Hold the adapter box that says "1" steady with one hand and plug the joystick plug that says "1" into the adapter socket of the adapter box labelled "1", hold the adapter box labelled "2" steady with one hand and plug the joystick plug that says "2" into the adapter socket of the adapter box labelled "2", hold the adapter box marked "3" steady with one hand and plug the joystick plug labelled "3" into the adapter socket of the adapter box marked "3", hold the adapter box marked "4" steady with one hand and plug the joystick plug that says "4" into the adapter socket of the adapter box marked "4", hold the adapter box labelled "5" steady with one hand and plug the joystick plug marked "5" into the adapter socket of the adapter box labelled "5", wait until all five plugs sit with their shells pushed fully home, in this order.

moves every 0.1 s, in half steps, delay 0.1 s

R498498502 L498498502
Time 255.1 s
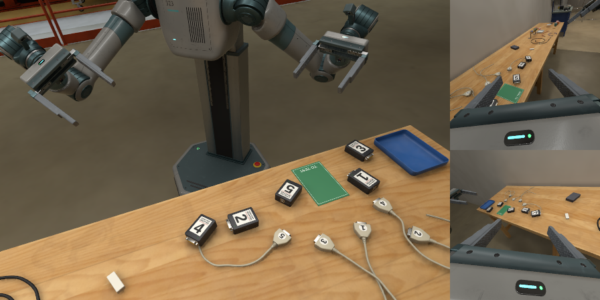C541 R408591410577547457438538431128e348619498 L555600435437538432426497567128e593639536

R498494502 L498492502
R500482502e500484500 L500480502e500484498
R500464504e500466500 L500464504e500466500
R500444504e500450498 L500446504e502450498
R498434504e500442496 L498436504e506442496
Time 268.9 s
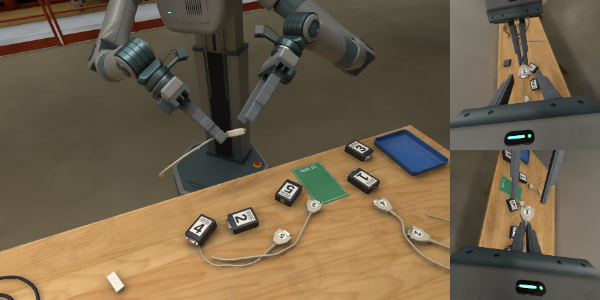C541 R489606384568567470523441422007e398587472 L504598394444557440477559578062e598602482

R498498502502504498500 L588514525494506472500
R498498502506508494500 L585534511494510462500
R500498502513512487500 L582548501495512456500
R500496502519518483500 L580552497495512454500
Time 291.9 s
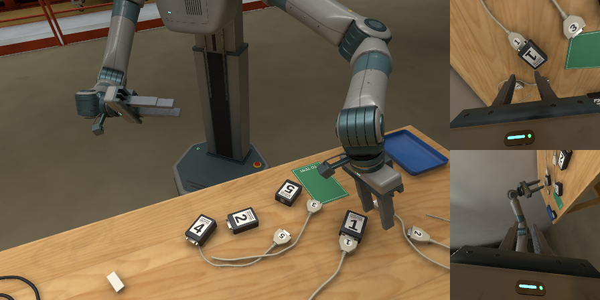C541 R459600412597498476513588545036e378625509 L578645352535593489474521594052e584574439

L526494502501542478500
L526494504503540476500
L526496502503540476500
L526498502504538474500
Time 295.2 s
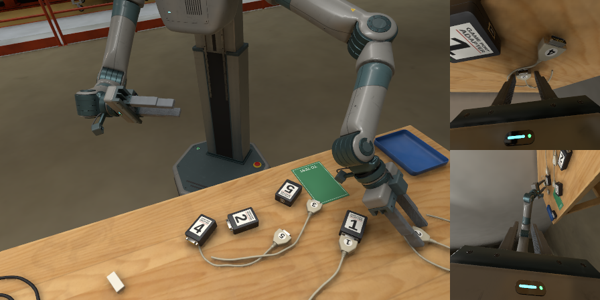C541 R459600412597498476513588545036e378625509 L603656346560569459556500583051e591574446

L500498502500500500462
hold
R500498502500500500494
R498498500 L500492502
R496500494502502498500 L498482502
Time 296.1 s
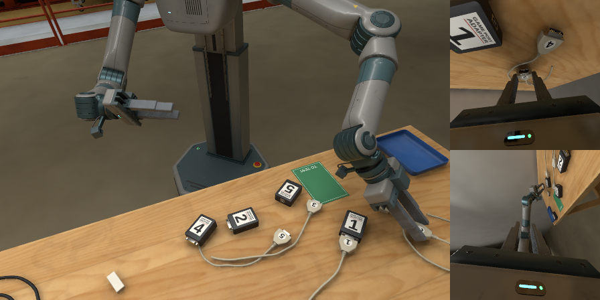C541 R458601410597497474515587547030e378625509 L602651346559570459556501583038e592572446

R482514465506510496500 L450410509504512532500
R482514463506510496500 L437408512504516538500
R482514463506510496500 L425410516505518544500
R482514463506510496500 L415412519505520546500
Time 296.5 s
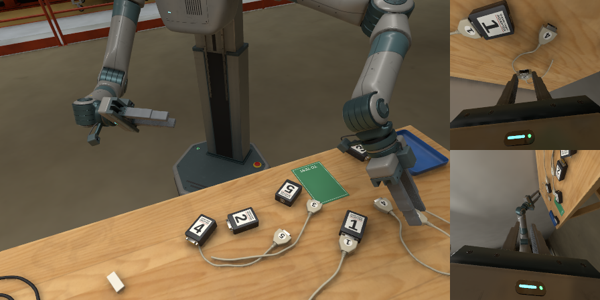C541 R455604403595496469520585549030e379624507 L594637347543579457561509578038e599562450

R482514463506510496500 L399420524507520546500
R482514463506510496500 L385428527507520544500
R482514463506510496500 L370438532506518542500
R480514463506512496500e517496485 L360446534504518542500
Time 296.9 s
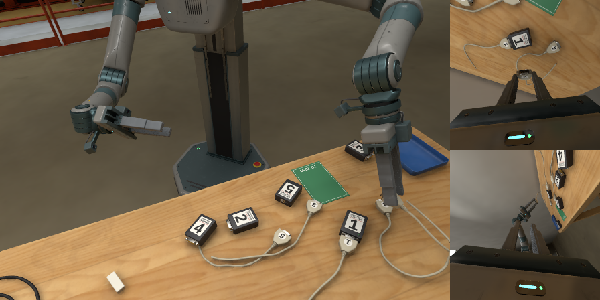C541 R452606397593494464525583550030e381623505 L578625350518588456566523572038e604552455

R480514463508512496500 L352450537504518542500
R482514463508512496500 L350450539506518540500
R482514463508512494500 L348452541506518542500
R482514463506512494500 L348454541506518542500
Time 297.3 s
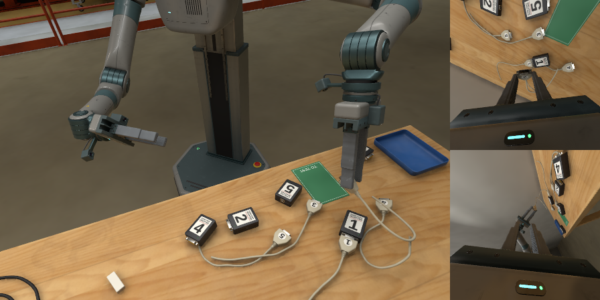C541 R449609390590494458530580552030e383623504 L554617356493590458566536566038e605550456

R482514463506510494500 L348460541507518544500
R486512467506510496500 L346466541507518544500
R494508470506508496500 L344472541507520546500
R501506476504506498500 L342478541507520546500
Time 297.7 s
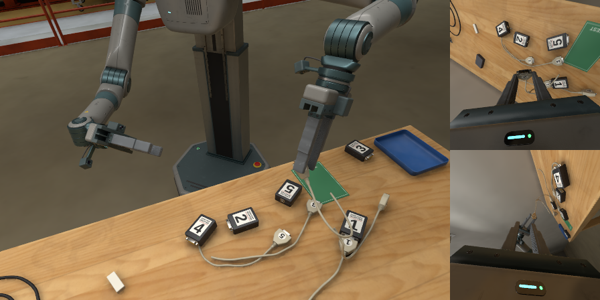C541 R447612384588492453536577553030e385622501 L529611362468587463562549561038e604551454

R509502481 L344482543507520548500
R513498487 L344482543507520548500
R519496489500502500500 L346482545507520548500
R521496491 L346480545507522548500
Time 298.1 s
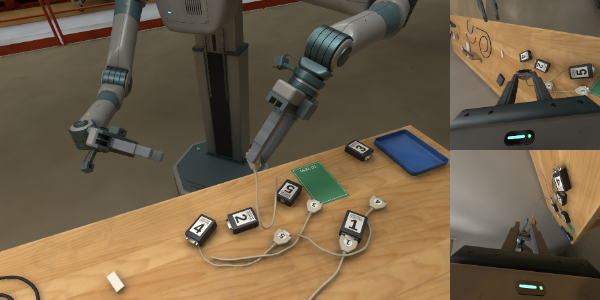C541 R448612380587492451537576553030e387620499 L504608368443577471554562557038e600556451

R521496491 L348482543507520546500
R519496491 L354482541507520544500e450568467
R517494491 L372488534506516538500
R518496493 L393494526504512530500
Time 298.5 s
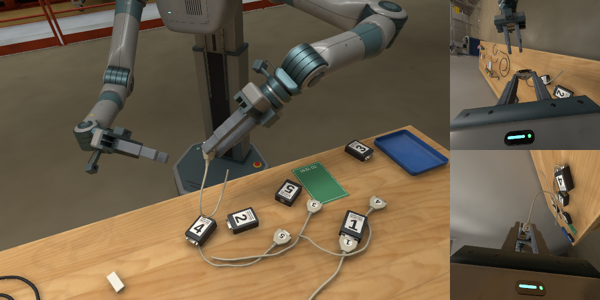C541 R452612378586492450538576553030e389619497 L479606374422560482543572554038e594566446

R514494495 L425498518503508520500
R510496497 L453500511
L476500505
L488500505
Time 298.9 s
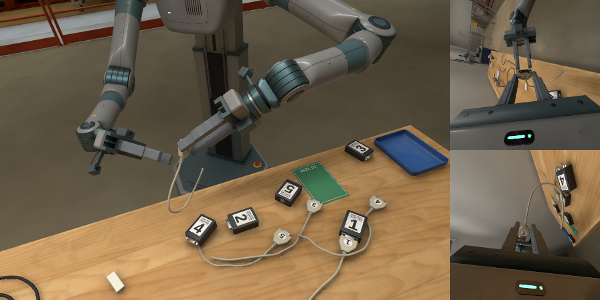C541 R454612377586492450538576553030e391618496 L467606377415552487538576553038e588574443

hold
hold
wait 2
R502498502
R508496500
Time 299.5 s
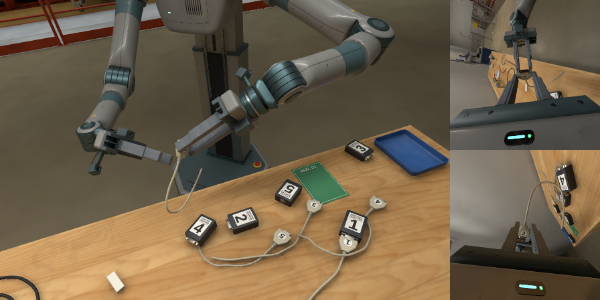C541 R454612377586492450538576553030e391618496 L466606377415551487538576553038e587575442

R518496493
R525496488500500498500
R533496484
R535494482
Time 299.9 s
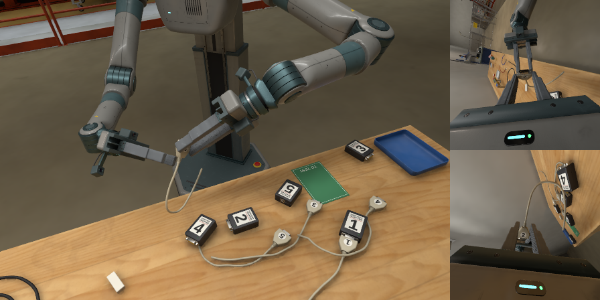C541 R457612375586491450538576553030e393617494 L466606377415552487538576553038e587575442

R531494484
R525494488
R518496493
R510496495
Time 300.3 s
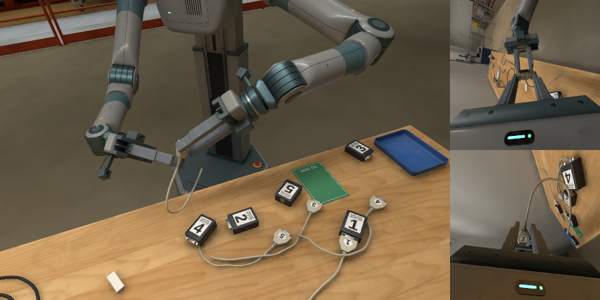C541 R462611372586491450538576553030e397615491 L466606377415552487538576553038e587575442

hold
hold
hold
R500496504500500500470
hold
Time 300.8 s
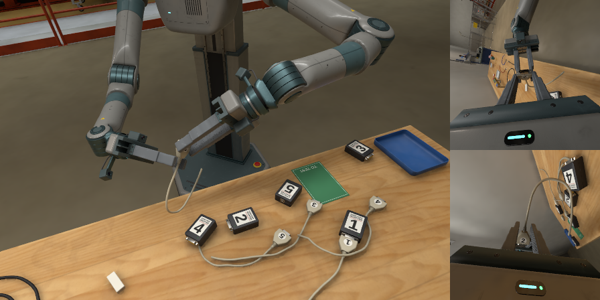C541 R463611371586491450538576553030e398614490 L466606377415551487538576553038e587575442

hold
hold
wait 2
L498498502500500500524
hold
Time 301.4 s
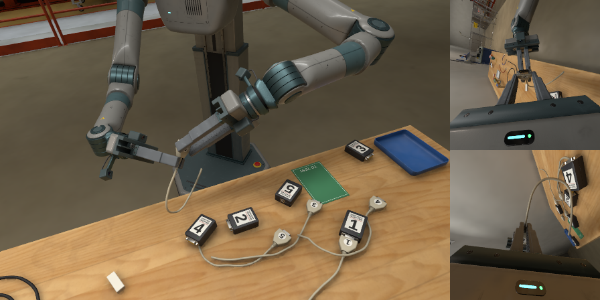C541 R463611371586491450538576553008e398614490 L466606377415551487538576553038e587575442

hold
L500496504
L504494504
L508490506
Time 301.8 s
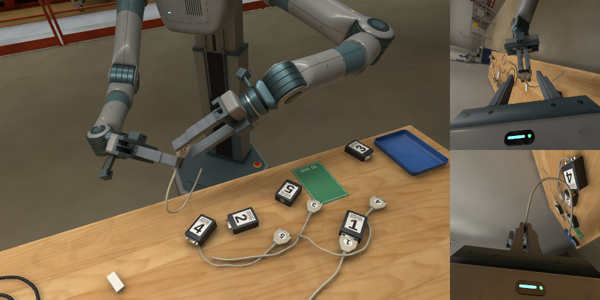C541 R463611371586491450538576553008e398614490 L466606377415551487538576553062e587575442

L522484507
L539474508
L559464509
L577456510502500500500
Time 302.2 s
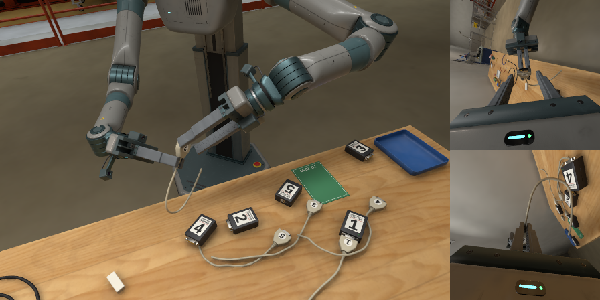C541 R463611371586491450538576553008e398614490 L470604377415551487537576553062e589573444

L583462507506496498510
L576478502512492495500
L562502496520486493500
L545526489525482490500
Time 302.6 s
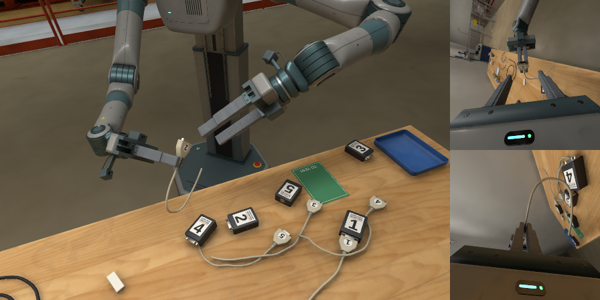C541 R464611372586491450538576553008e398614490 L483599378416553486537573558072e597565449

R498498502 L533542486531476490500
L525554484533474488500
R498498504500500502500 L523558485535472488500
R500498504502502506500 L523558485535470486500
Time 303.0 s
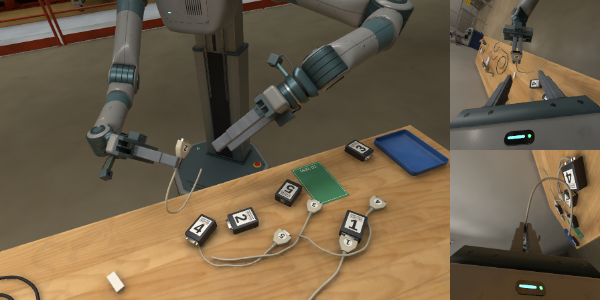C541 R463611371586491450538576553008e398614490 L489606375421560486532559574072e598563450

R498500502505504514500 L521558485533468486500
R498502502507506520500e480500505 L521558485531468486500
R496504502509508523500 L523558483531466488500
R496506502512510525500 L523558485531466488500
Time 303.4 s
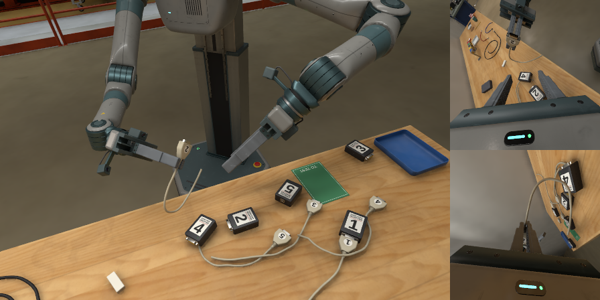C541 R463612371586500448533577555008e396614491 L493616372429568485521541589072e596565448

R498506500512510527500 L523558483529466486500
R496506500512508527500 L523560485529466486500
R496506502512508527500 L523558483527464486500
R494506502512508529500 L523558485527462488500
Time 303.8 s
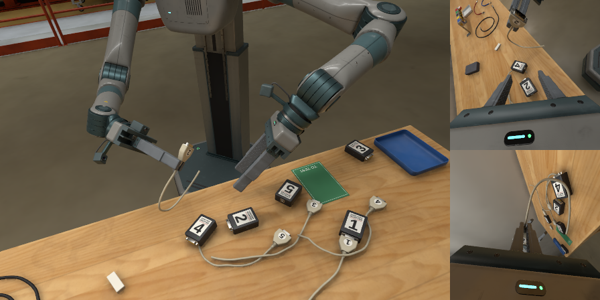C541 R463613371581516444524578558008e389613491 L497626369437576485505524597072e594567446

R496506502512508529500 L521556483525462488500
R494506502512508529500 L523558485525462488500
R496504504512506527500 L521556485523464489500
R494504502512506525500 L521550487521466489500
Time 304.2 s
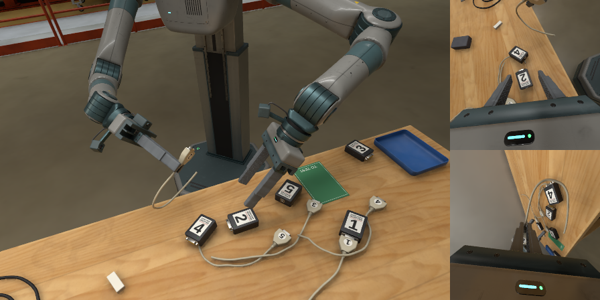C541 R462615371575533442514577562008e383609489 L501636366445582484484509598072e591570444

R494504502509506521500 L517540489515472489500
R496500502507504516500 L512528493512478491500
R498500504 L506516498
L504506500
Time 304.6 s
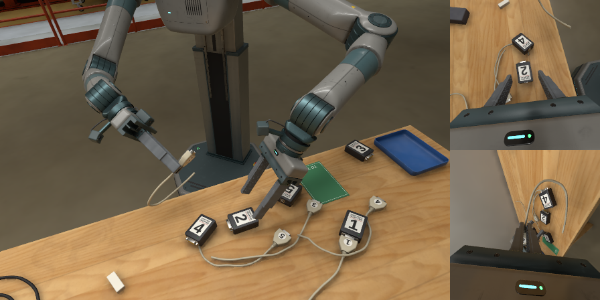C541 R462616371569544442507575566008e381604486 L504643364452586484469500595072e588572442

R498498504500500502500
L500498502500498500500
hold
hold
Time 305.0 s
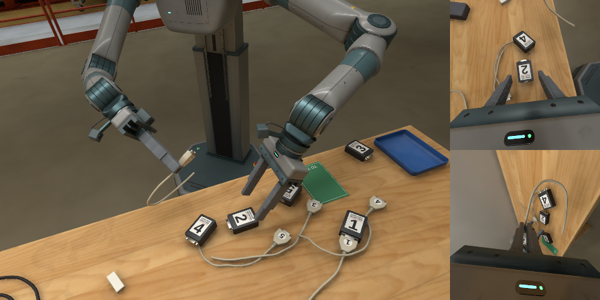C541 R462616371568546442506575566008e381603485 L504644364452586484468500595072e587572442

L496506502
L490516501
L480534497
L472548494
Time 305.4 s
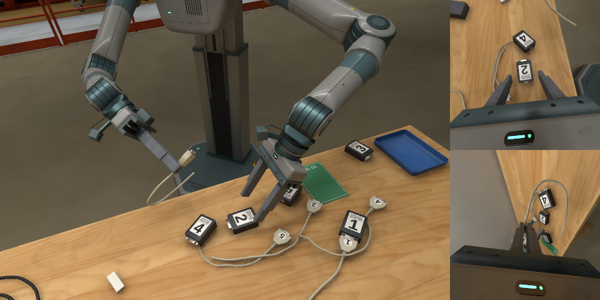C541 R462616371568546442506575566008e381603485 L503646363452586484467500595072e587573442

L467554492500500498500
L471552492
L478538495
L486524499
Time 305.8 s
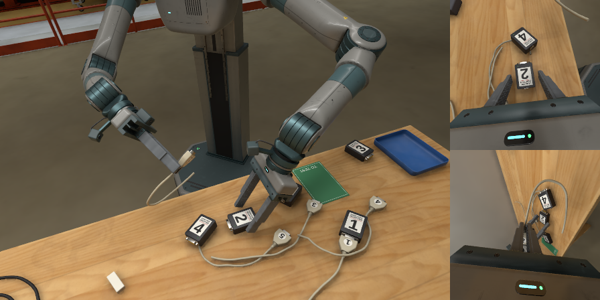C541 R462616371568546442506575566008e381603485 L499655362453587484467500595072e582578439

hold
hold
hold
L498498502500500500460
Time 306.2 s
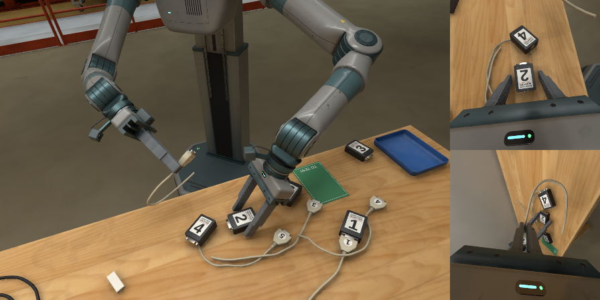C541 R462616371568546442506575566008e381603485 L497657361453587484467500595072e580580439

L498498502500500500460
L498496502500500500460
L498496502500500500490
L498496502500500500490
R496494502502502504500 L498490502500500500490
R492492502504502508500 L500480504
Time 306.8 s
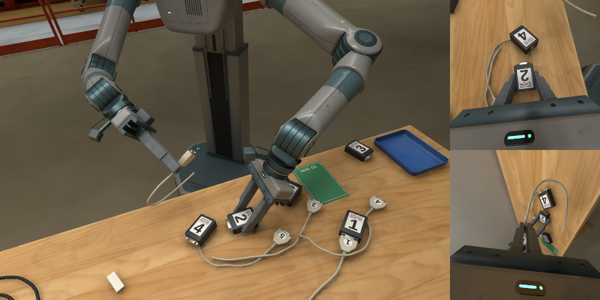C541 R462616371568546442506575566008e381603485 L497657361453587484467500595049e580580439

R486488505507504516500 L500462504498500500500e506480496
R478486505512506525500 L498442504
R470480506516508533500 L496418506494502498500
R464476506518510539500 L494398508492502498500
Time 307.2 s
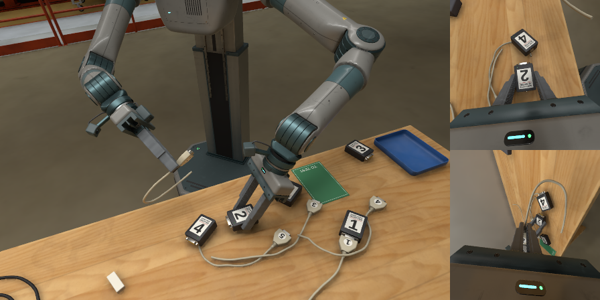C541 R460615371563552443502572569008e380600483 L497652361453587483467500595049e581578438

R460474506521510543500 L491380515488502497500
R458474506521510545500 L489368519486502497500
R458472506523508545500 L484364529482502497500
R458472508523508545500 L476368539480504495500
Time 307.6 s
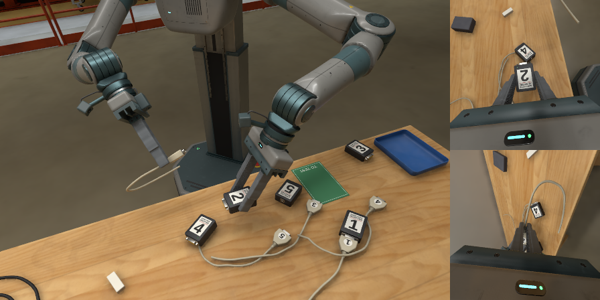C541 R454612371546571447490564576008e379587476 L496635363455586478468507595049e585570439

R460472508523508543500 L469380556476504493500
R465472510520508541500 L460392566471504492500
R481474513518508535500 L452414575469504490500
R499478516516506529500 L446434577469506490500
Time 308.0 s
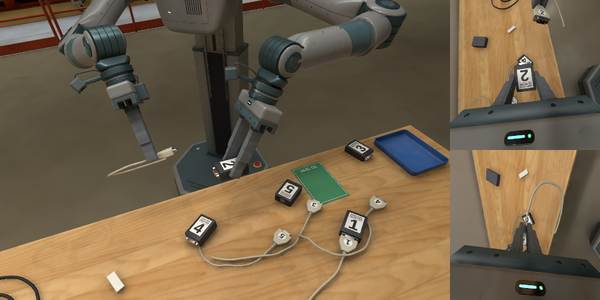C541 R448608372524586455480550584008e383572469 L492614370457584468470521593049e590563441

R519484517511504519500 L446456565471504492500
R533490516 L449470549478504493500
R535494514 L458484529486502495500
R529496512500500502500 L467490514
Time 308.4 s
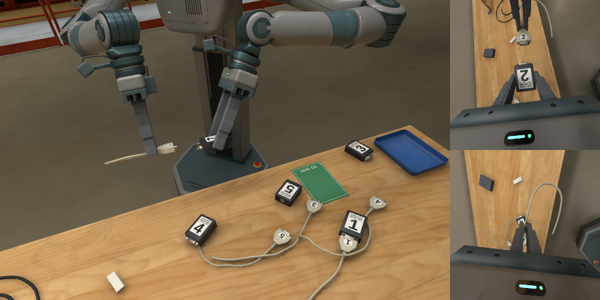C541 R449605374511591461476541588008e391564465 L483606381461580455474537589049e588563439

hold
L490496503
hold
hold
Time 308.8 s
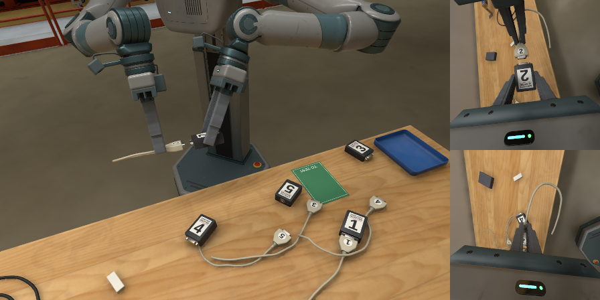C541 R453605375510592461476540588008e393564465 L479605382462579453475540588049e585565437

R500498504
hold
R502498504
R504498506
R508498506500500498500
R510498507
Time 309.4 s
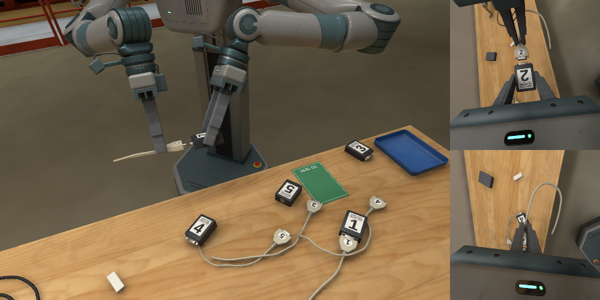C541 R454605375510592461476540588008e393564465 L479605382462579453475540588049e585565437

R512498507 L498498504
R512498507
R510498507502498500500
R508498506502498498500 L496496502
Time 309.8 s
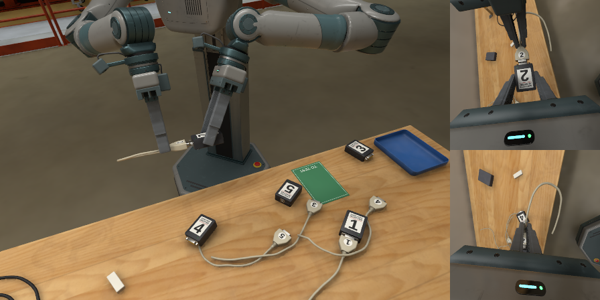C541 R456605376511592461476540588008e394564465 L479605382462579453475540588049e585565437

R508496506 L492496500498502502500
R510496507 L490496501
R512496507500498496500 L488496501498502504500
R517496509 L486496501
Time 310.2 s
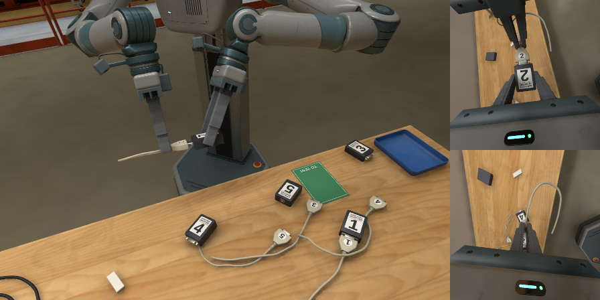C541 R456605376511592462476539589008e395564465 L479605382462579453475541588049e585565437

R521496509 L484496501
R523496511502496494500 L482496499498502504500
R525496511 L482494499498502506500
R527494512 L480494499
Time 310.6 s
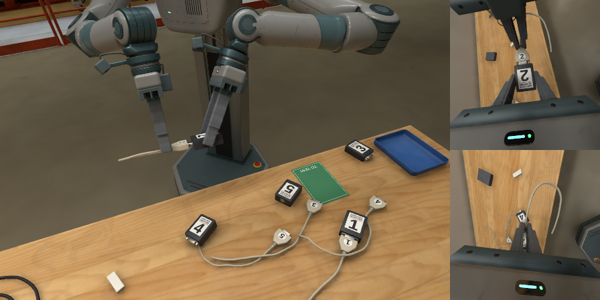C541 R456605376511592462476540589008e395564465 L479605382462580453475540588049e584565437

R529494512
R531494512
hold
hold
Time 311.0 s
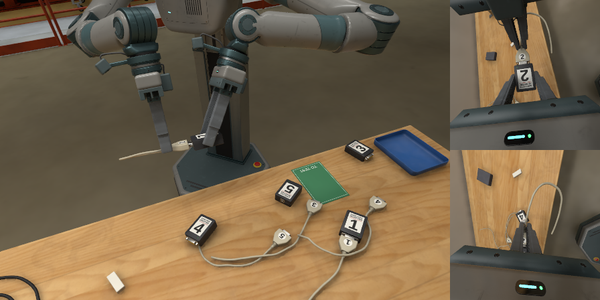C541 R456605376511592462477539589008e395564465 L479605382462580453474540588049e584565437

hold
R523496511 L482496501
R521496509 L486496503
R515496509500496496500 L490496505498502504500
R508494508 L494494504498502502500
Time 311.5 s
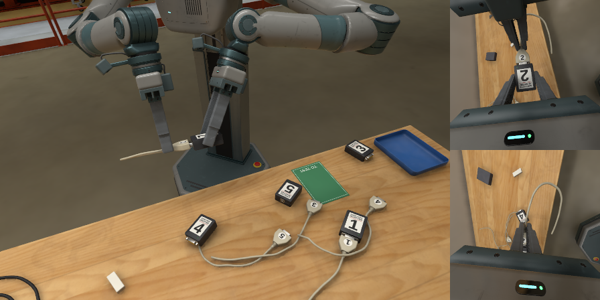C541 R457605376511592462476539589008e396564465 L479605382462579453475540588049e585565437

R504494506 L496496504
R502496504500498498528 L498496504500502500500
L500498504
hold
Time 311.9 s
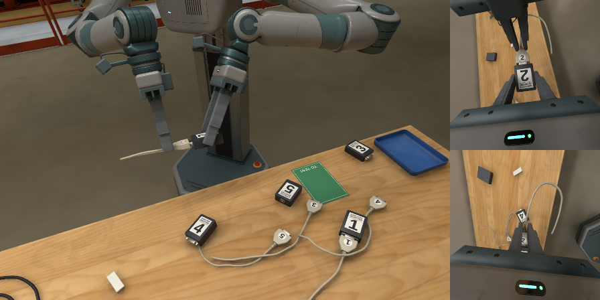C541 R457605377512592462476540589028e395564465 L479605382461579453475541588049e585565437

hold
R498496504
R496490506
R495482510
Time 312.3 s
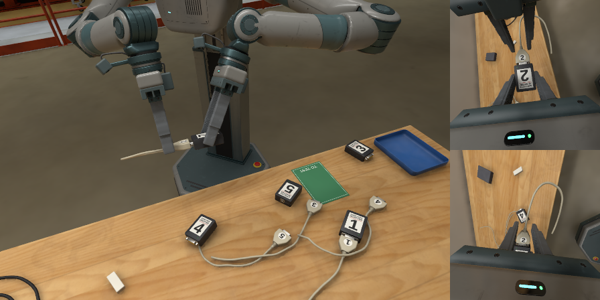C541 R458605377512592462476540588036e395564465 L479605382461579453475540588049e585565437

R487464515
R477450521
R455438527 L498496502
R434438532 L494498498
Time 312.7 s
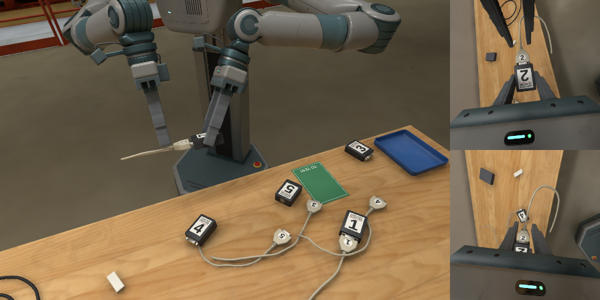C541 R455599378512592462476540588036e393563465 L479605382461579453475540588049e585565437

R410448539 L483506487504500502500
R396462544 L470514472508498504500
R399480546 L451526451514498507500e448524467
R410490541 L436536434516498507500e427530456
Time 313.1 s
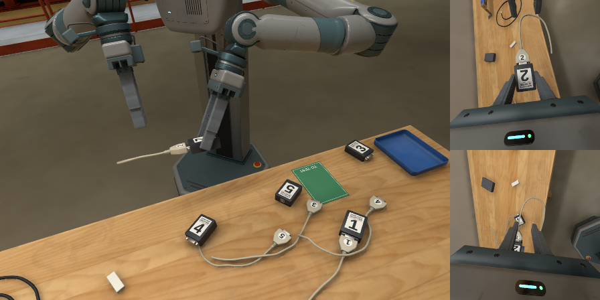C541 R441591384512592462476540588036e380561467 L476607379460580455475537589049e583566436

R438496532 L423542420521498509500
R461498522 L417546413523496509500
L414548409525496511500
L414550409525496509500
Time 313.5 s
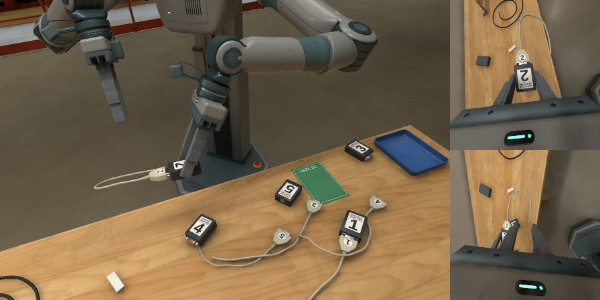C541 R431591389513592462476540588036e369563471 L464614365457584465472524593049e570571428

L419554413523496509500
R498498504 L421560418520496507500
L434576432518496507500
L445590445516496505500
